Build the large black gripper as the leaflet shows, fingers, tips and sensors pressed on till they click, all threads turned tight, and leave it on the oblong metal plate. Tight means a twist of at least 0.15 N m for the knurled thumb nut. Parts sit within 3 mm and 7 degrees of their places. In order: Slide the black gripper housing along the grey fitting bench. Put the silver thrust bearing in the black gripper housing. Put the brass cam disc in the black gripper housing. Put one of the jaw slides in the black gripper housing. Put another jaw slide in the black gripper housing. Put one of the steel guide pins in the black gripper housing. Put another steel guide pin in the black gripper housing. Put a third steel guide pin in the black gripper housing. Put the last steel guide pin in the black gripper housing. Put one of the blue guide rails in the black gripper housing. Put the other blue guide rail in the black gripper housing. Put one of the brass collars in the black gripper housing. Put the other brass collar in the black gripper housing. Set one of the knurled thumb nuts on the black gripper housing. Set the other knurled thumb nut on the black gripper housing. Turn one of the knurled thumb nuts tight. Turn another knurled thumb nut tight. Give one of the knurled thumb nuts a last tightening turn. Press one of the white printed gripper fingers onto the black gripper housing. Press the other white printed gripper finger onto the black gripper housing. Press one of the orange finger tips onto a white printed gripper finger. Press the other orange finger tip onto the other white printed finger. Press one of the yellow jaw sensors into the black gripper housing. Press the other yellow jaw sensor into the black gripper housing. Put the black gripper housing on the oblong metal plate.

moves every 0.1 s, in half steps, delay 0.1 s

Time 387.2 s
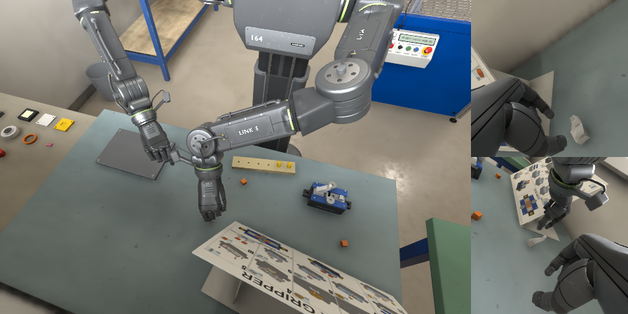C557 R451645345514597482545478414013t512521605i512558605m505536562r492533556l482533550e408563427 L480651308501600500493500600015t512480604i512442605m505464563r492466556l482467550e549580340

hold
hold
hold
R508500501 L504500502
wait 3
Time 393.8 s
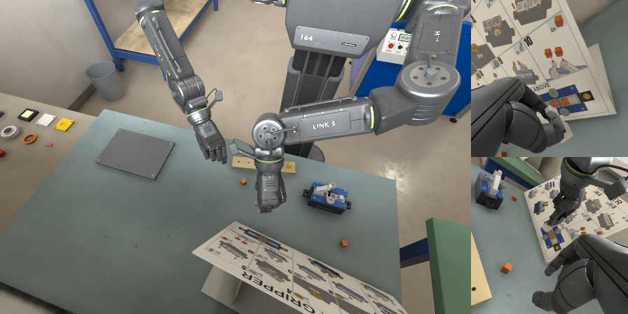C557 R493645345514597482545478413013t512521605i512558605m505536562r492533556l482533550e453565428 L520644309500600500493500600002t513471604i514452605m506462553r491465547l482465543e596582340

B485547500
B487538500
B491528500
B495516500
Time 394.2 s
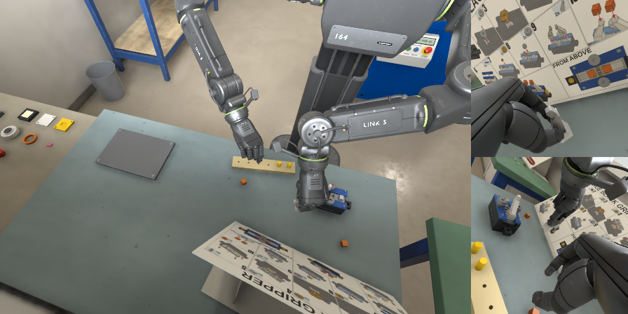C557 R515644346513598482545478413013t512521605i512558605m505536562r492533556l482533550e471564428 L541644309500600500494500600002t513471604i514452605m506462553r491465547l482465543e614582340

hold
hold
hold
hold
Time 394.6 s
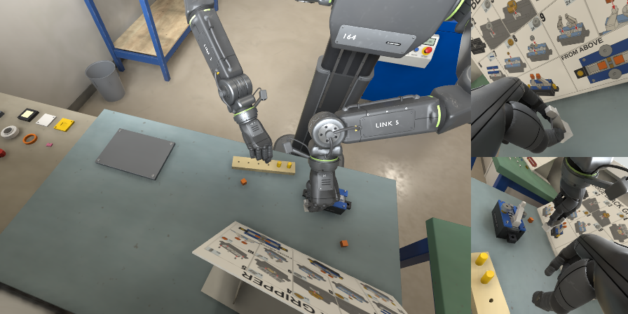C557 R516645346514597482545478413013t512521605i512558605m505536562r492533556l482533550e473564428 L543645309500600500494500600002t513471604i514452605m506462553r491465547l482465543e616582340

hold
hold
hold
hold
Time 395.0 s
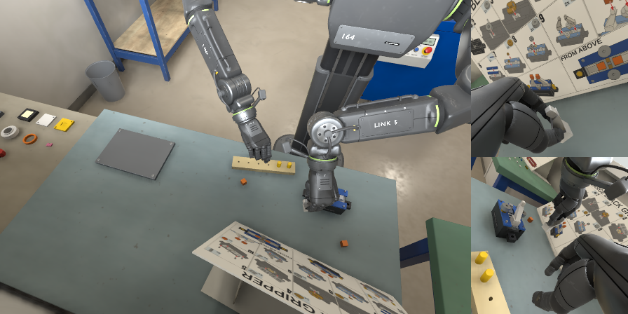C557 R516644346514597482545478413013t512521605i512558605m505536562r492533556l482533550e473565428 L543644309500600500493500600002t513471604i514452605m506462553r491465547l482465543e616582340

hold
hold
hold
R519498482 L512494499498508500500
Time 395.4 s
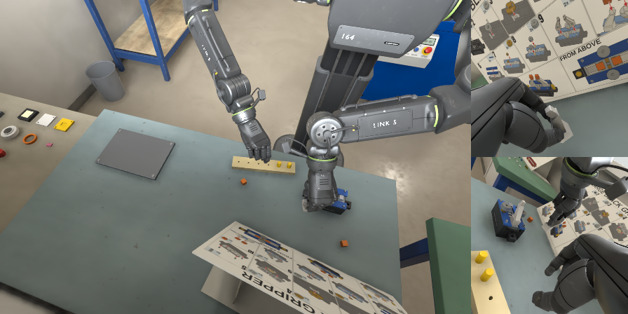C557 R516645346514597482545478413013t512521605i512558605m505536562r492533556l482533550e473565428 L543644309500600500494500600002t513471604i514452605m506462553r491465547l482465543e616582340

R535498463 L522492498498514500500e525484488
R550500444 L536490497498520500500e541468481
R559498433 L550490498498520500500e550450478
R557498435 L567488505498522500500e564448473
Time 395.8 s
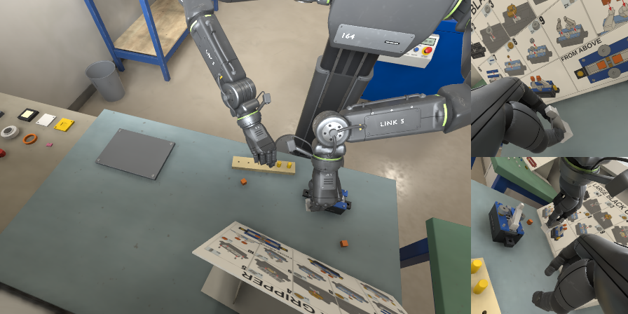C557 R521645339514598483545479413013t512521605i512558605m505536562r492533556l482533550e474569421 L547643309500600499502501600002t513471604i514452605m506462553r491465547l482465543e622577337

R552498444 L583490511498522500500e582456473
R541498457 L602494524498522500500e593450479
R532496467 L611500537500520500500e597448484
R521498480 L598514546500520500500e583468489
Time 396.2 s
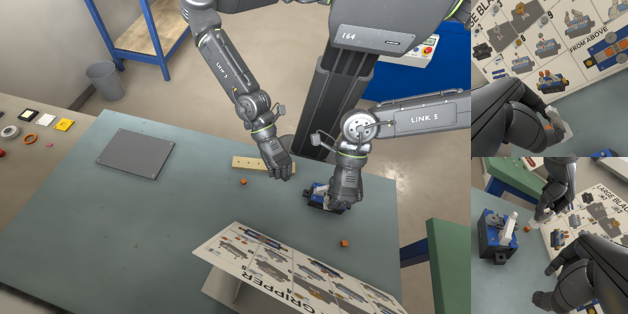C557 R529645330514598483545479413013t512521605i512558605m505536562r492533556l482533550e477573412 L560642311499600497515503599002t513471604i514452605m506462553r491465547l482465543e637568333

L572522550500522498500e560488495
L534530543500522498500e528508498
L505528532500520500500e512526497
L491518519500514500500e504522498
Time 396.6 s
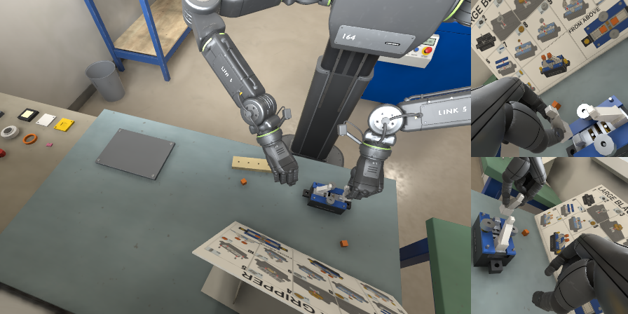C557 R531645328514597482545478413013t512521605i512558605m505536562r492533556l482533550e477573411 L571646318499600496527504596002t513471604i514452605m506462553r491465547l482465543e645568333

Le500516500
hold
hold
hold
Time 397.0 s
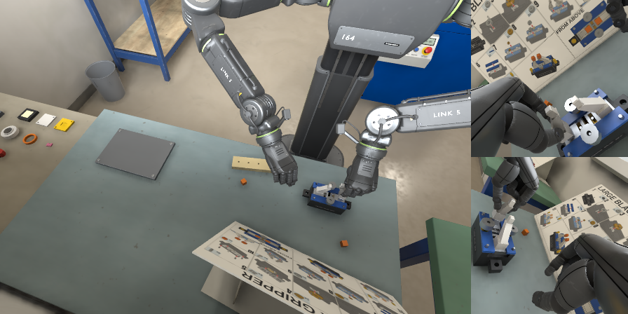C557 R531645328514597482545478413013t512521605i512558605m505536562r492533556l482533550e477574411 L570648320499600496531504595002t513471604i514452605m506462553r491465547l482465543e645570333

hold
L504498500
L504498498498500502500
L504498498498498502500
L504500498
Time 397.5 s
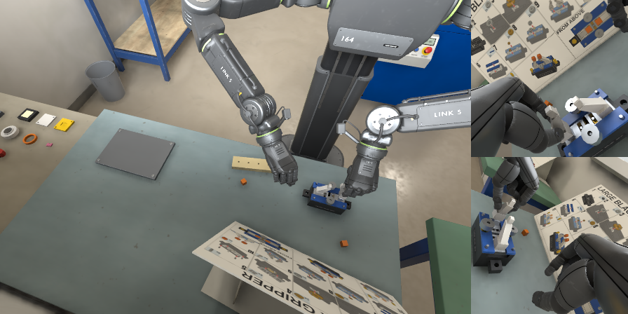C557 R531645328514597482545478413013t512521605i512558605m505536562r492533556l482533550e477574411 L570648319498600496531505595002t513471604i514452605m506462553r491465547l482465543e645570333

L504502498500498502500
L502506500
R502498502 L502508502
L502510502
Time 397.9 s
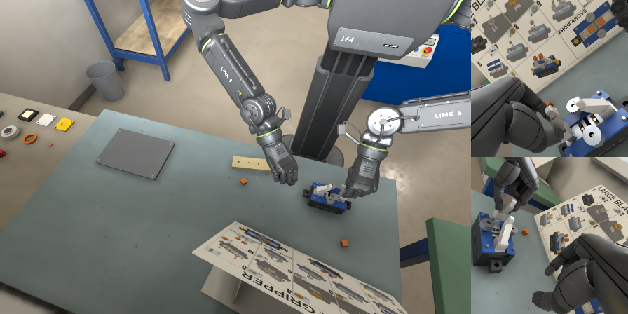C557 R531645328514597482545478413013t512521605i512558605m505536562r492533556l482533550e477574411 L570649319497600496530505595002t513471604i514452605m506462553r491465547l482465543e645571333

L502510502t503489497r500499500
L502508502
hold
hold
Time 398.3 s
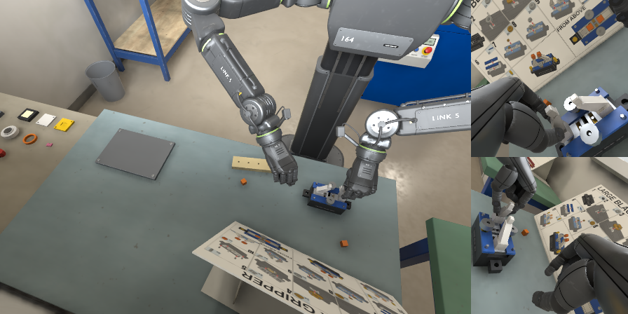C557 R531645328514597482545478413013t512521605i512558605m505536562r492533556l482533550e477574411 L570650319497600496530505595002t514472604i514452605m506462553r491464547l482465543e645572333

hold
L502504502t501486495i502514494
L502508502498502500500t502481493i503519492
L502512502t502480492i504519491
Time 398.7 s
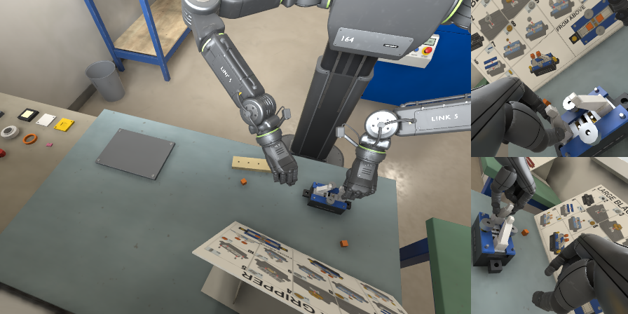C557 R531645328514597482545478413013t512521605i512558605m505536562r492533556l482533550e477574411 L570651319497600496531505595002t514471604i513452605m506462553r491464547l482465543e645572333

L502514502500504500500i504520491
L502514502t502480492
L502514502500504502500
L504518502
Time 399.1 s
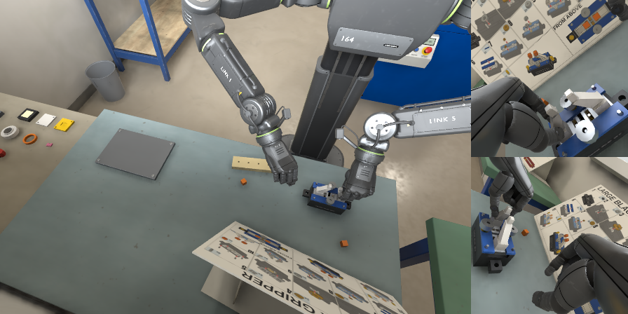C557 R531644328514597482545478413013t512521605i512558605m505536562r492533556l482533550e477574411 L570653319497600495532505594001t514471604i513452605m506462553r491464547l482465543e645574333

L504520502500502500500
hold
hold
L504510500t501482493i504519491
L504504500t501484494i504518492
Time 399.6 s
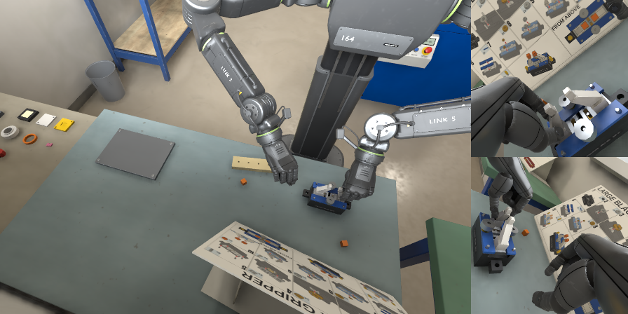C557 R531644328514597482545478413013t512521605i512558605m505536562r492533556l482533550e477574411 L570653319496600495533506594001t514470604i513452605m506462553r491464547l482465543e645574333

L502498500i503517493
L502492502t501485495i503516494e498488500
Lt501486495i503515494
L504494502i503514494
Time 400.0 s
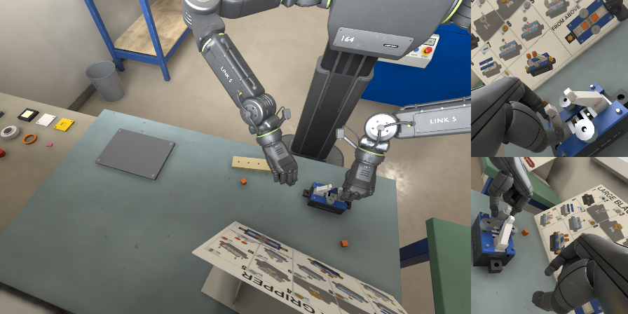C557 R531645328514597482545478413013t512521605i512558605m505536562r492533556l482533550e477574411 L570652319497600496533505594001t514471604i513452605m506462553r491464547l482465543e645573333

L502496502500502500500t501486495
L502496502
Li501514495
hold
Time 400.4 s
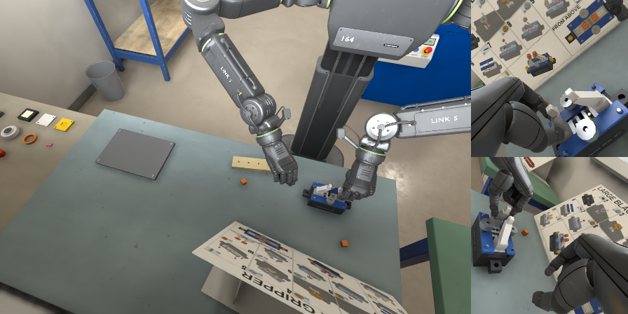C557 R531645328514597482545478413013t512521605i512558605m505536562r492533556l482533550e477574411 L570652319497600496534505594002t514471604i515452606m506462553r491464547l482465543e645573333

hold
L502500502
Lt500493498i500507497
Lt500499500i501500500
Lt500501500i500499500
Lt500502500i500499500
Lt500502500i500498500
Lt500503500i500497500
Lt499506500i499492500m500501503r500502502l500501502
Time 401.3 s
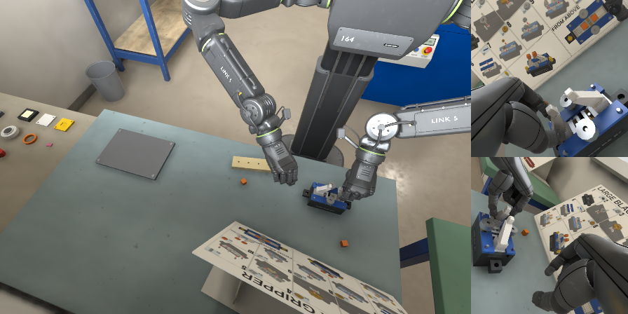C557 R531645328514597482545478413013t512521605i512558605m505536562r492533556l482533550e477574411 L570652319497600496534505594006t514474604i515449606m506462553r491464547l482465543e645573333

Lt499504500m500501506r500502503
Lt499503500i498496499m500502506r500501505l501502505
Lm500500505r500501503l500500503
Lm500500504r500500502l500500503
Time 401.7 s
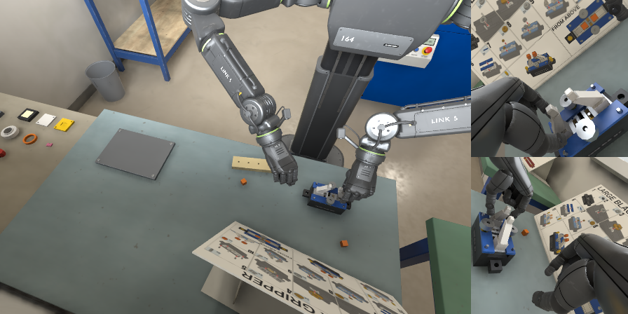C557 R531645328514597482545478413013t512521605i512558605m505536562r492533556l482533550e477574411 L570652319497600496534505594013t513478604i513442605m506464559r492466551l482467547e645573333

Lm500500502r500500502
L504490500500498500500m500500502
L508476497500496500500r500500502l500500501
L519468486500490500500r500500502
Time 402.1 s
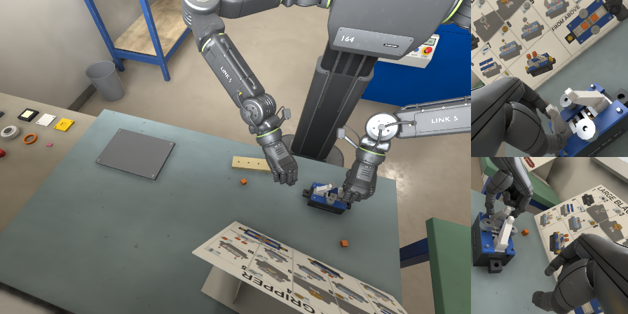C557 R531645328514597482545478413013t512521605i512558605m505536562r492533556l482533550e477574411 L570652319497600496534505594013t513479604i513442605m506464562r492466553l482466549e646572333

L536470467502484500500
L543480440502478498500l501501501
L543492410504476498500e518494501
L528506393504474498500t500501500i500499500e500504500
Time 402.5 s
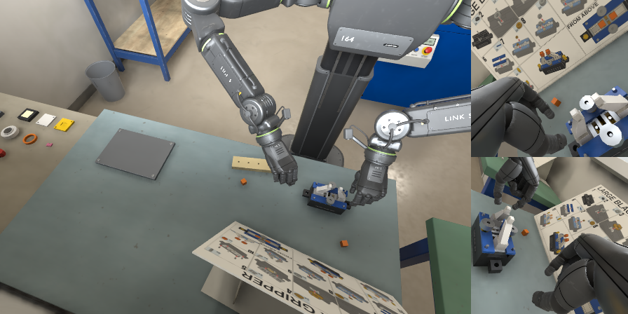C557 R531645328514597482545478413013t512521605i512558605m505536562r492533556l482533550e477574411 L576647312498600496524504597013t513479604i513442605m506464562r492466555l482467550e651570333

L507522385502474500500e470522498
L488536401502474500500e450534500
L472548430502474500500
L467548460502474498500
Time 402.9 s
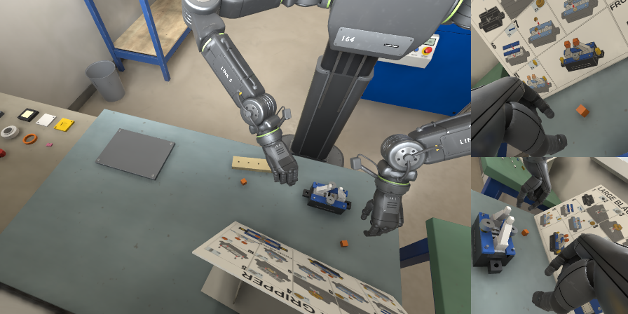C557 R531645328514597482545478413013t512521605i512558605m505536562r492533556l482533550e477574411 L577652294499600499509501600015t513480604i513441605m506464562r492466555l482467550e644574333

L469542486500474498500
L476530500500480500500
hold
L496506502500494500500
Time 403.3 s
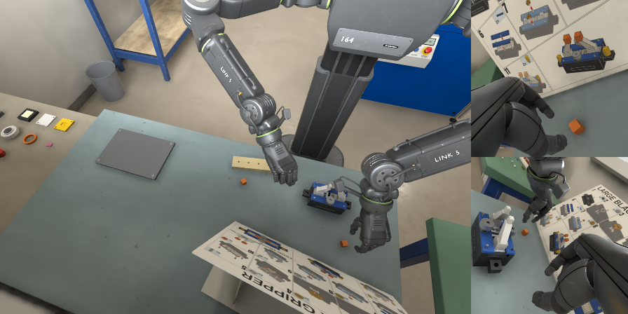C557 R531645328514597482545478413013t512521605i512558605m505536562r492533556l482533550e477574411 L572658291500600500496500600015t513480604i513441605m506464562r492466555l482467550e636580334

L500502502
hold
hold
hold
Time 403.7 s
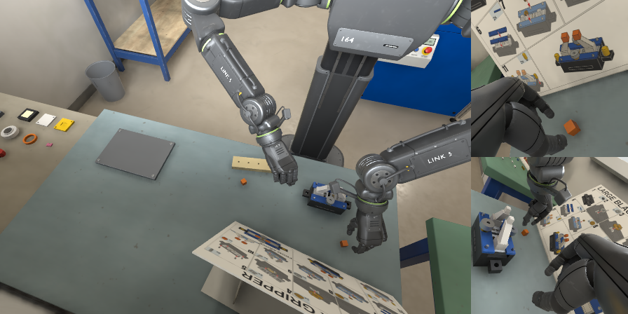C557 R531645328514597482545478413013t512521605i512558605m505536562r492533556l482533550e477574411 L571659291500600500494500600015t513480604i513441605m506464562r492466555l482467550e635580334

hold
L494510500
L488522501
L488532501
L494532500498500502500e491540507
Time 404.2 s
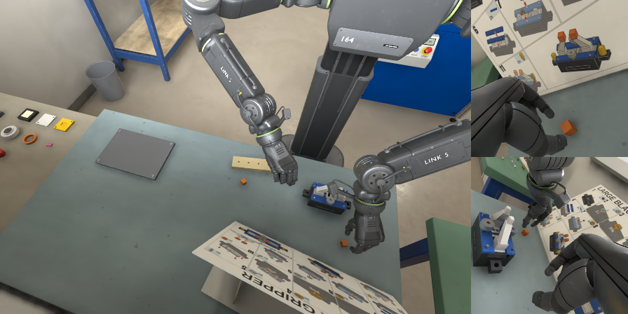C557 R531645328514597482545478413013t512521605i512558605m505536562r492533556l482533550e477574411 L570661291500600500494500600015t513480604i513441605m506464562r492466555l482467550e633583335

L500526502e496536504
L502516502e500526504
L504508502
hold
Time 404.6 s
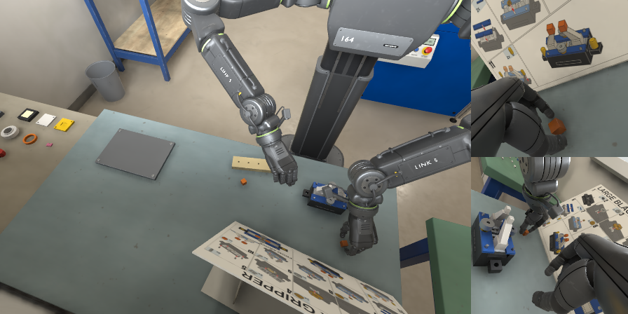C557 R531645328514597482545478413013t512521605i512558605m505536562r492533556l482533550e477574411 L569666291500600500494500600015t513480604i513441605m506464562r492466555l482467550e633587335

hold
hold
Lt500497500i500502500
Lt500495500i500504500
Lt500495500
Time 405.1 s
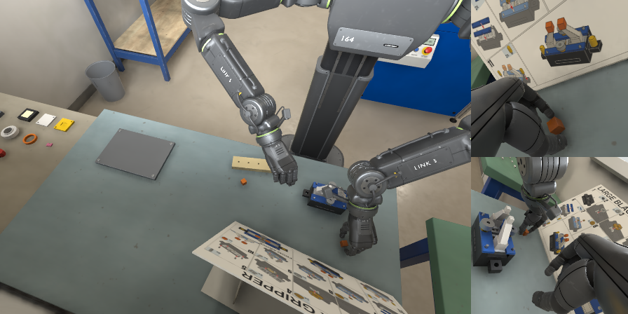C557 R531645328514597482545478413013t512521605i512558605m505536562r492533556l482533550e477574411 L569666291500600500494500600013t513478604i513442605m506464562r492466555l482467550e633587335

Lt500496500i500504500
Lt500496500i500504500
Lt500496500i500504500
Lt499496500i500504500
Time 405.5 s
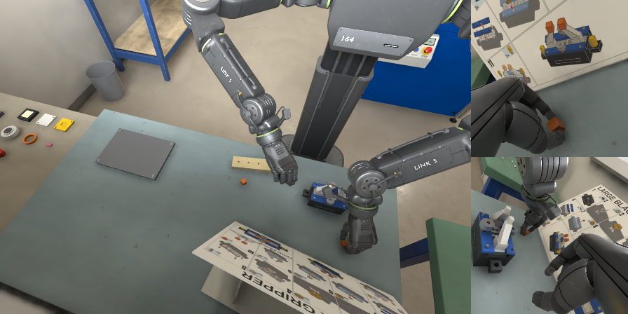C557 R531645328514597482545478413013t512521605i512558605m505536562r492533556l482533550e477574411 L569666291500600500494500600005t513473605i513447605m506464562r492466555l482467550e633587335

Lt499499500
Lt500496499i500504499m500500499
Lt501491497i501508497m500500497r500500498l500500498
hold
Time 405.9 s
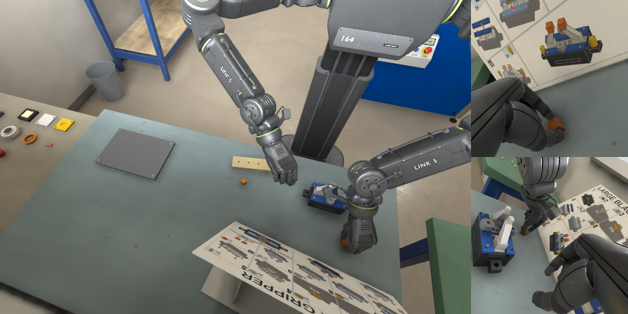C557 R531645328514597482545478413013t512521605i512558605m505536562r492533556l482533550e477574411 L569666291500600500494500600003t512472605i513449605m506464562r492466555l482467550e633587335

Lt501490497i501509497m500500497r500500497l501500498
Lm500500497l501500498
Lr500500498
Lm500500497r500500498l500500498
hold
Lm500500497r500500498l500500498
L502492502
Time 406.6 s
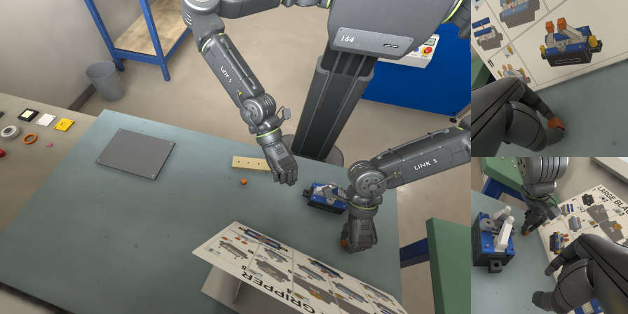C557 R531645328514597482545478413013t512521605i512558605m505536562r492533556l482533550e477574411 L569666291500600500494500600002t513471604i513449605m506463556r492466551l482467546e633587335

L502484502m500500498r500500498l500499498
L502472502
L502462502
L502448504500502500500t502491497m500499499r500499499l500499499
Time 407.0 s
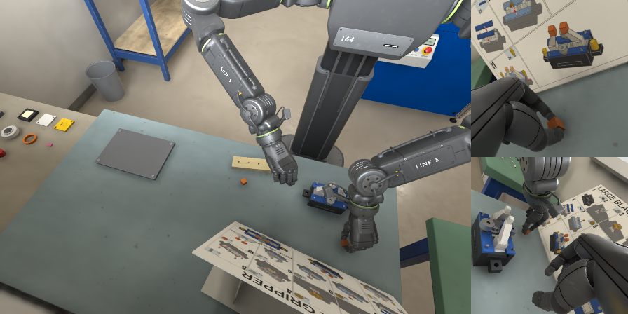C557 R531645328514597482545478413013t512521605i512558605m505536562r492533556l482533550e477574411 L569663291499600500494500600002t513471604i513449605m506463554r492466549l482466544e634585335

L503434508500510500500
L500424528500516500500e529446492
L500416554500522500500
L499424584500526500500r500499499
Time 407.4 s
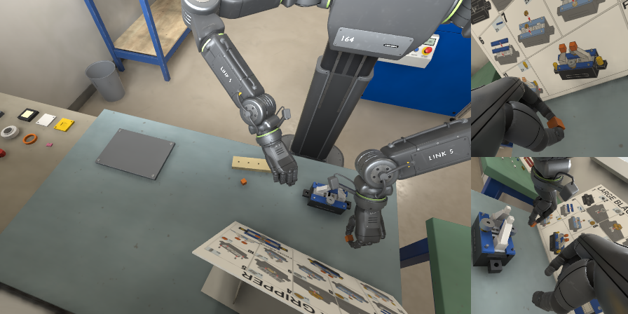C557 R531645328514597482545478413013t512521605i512558605m505536562r492533556l482533550e477574411 L569652293499600499500501600003t513471604i513449605m506462553r492466548l482465543e639577333

L496438607500528500500
L495456611500528498500e518466499
L496472601500528498500e510474501
L496486583500528500500e506480502
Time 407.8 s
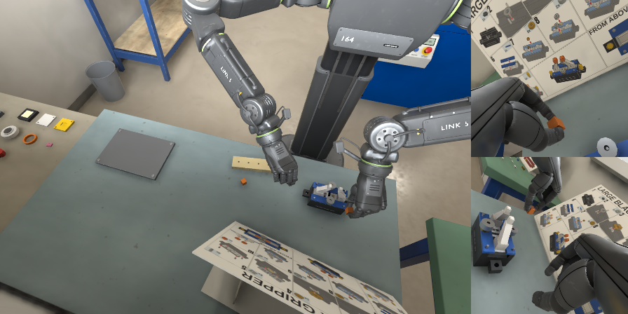C557 R531644328514597482545478413013t512521605i512558605m505536562r492533556l482533550e477573411 L568642310499600498516502599003t514471604i513449605m506462553r492465547l482465543e643570333

L499494564500528500500e508488501
L499496544500522500500e510494499
L502498526500514500500
hold
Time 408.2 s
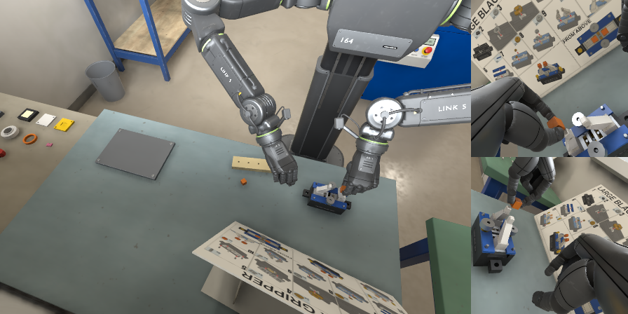C557 R531644328514597482545478413013t512521605i512558605m505536562r492533556l482533550e477574411 L567641320499600498530502595003t514471604i513449605m506462553r492465547l482465543e645569333

hold
hold
L500498502500504498500
L500498504498508494500
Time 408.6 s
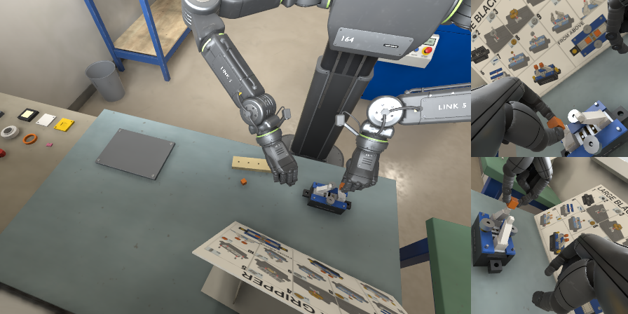C557 R531645328514597482545478413013t512521605i512558605m505536562r492533556l482533550e477574411 L567641320500600498532502595003t514471604i513449605m506462553r492465547l482465543e645569333

L502500504
L502504504
L502506502
L502506502500502500500t500491497r499499500
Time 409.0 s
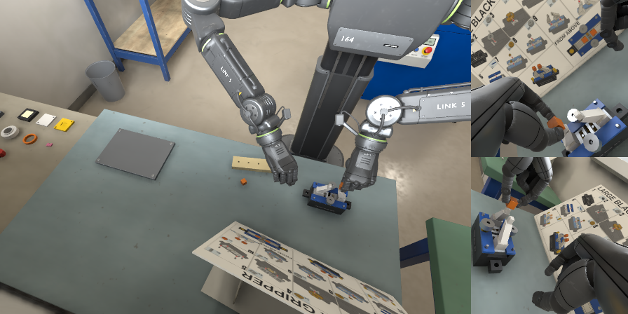C557 R531645328514597482545478413013t512521605i512558605m505536562r492533556l482533550e477574411 L567642321502600497535502593003t514471604i513449605m506462553r492465547l482465543e644569333

L502506502
hold
hold
hold
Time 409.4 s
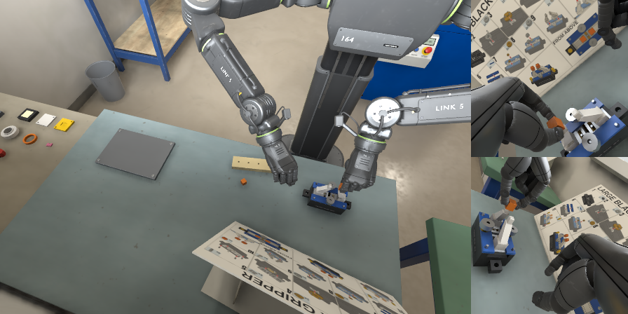C557 R531645328514597482545478413013t512521605i512558605m505536562r492533556l482533550e477574411 L567642321502600497536502593002t513471604i513449605m506462553r491464547l482465543e644569333

L502506502t501490497i502512496
L502510502500498500500t501483494i503518493
L502514502t502480492i504521491
L504516502500498500500
L504518502500498500500
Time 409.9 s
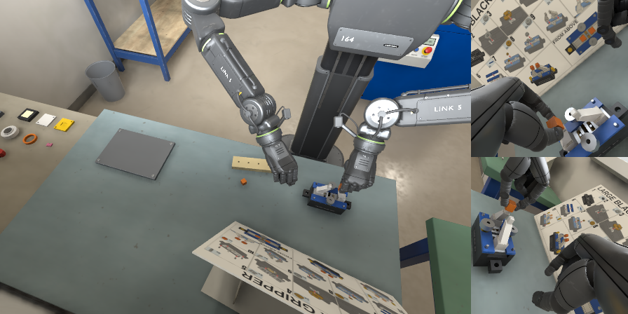C557 R531645328514597482545478413013t512521605i512558605m505536562r492533556l482533550e477574411 L567644321502600497535502594002t513470604i513449605m506462553r491464547l482465543e644570333

L504520502
L504522502500498500500
L504522502500498500500
L502516502
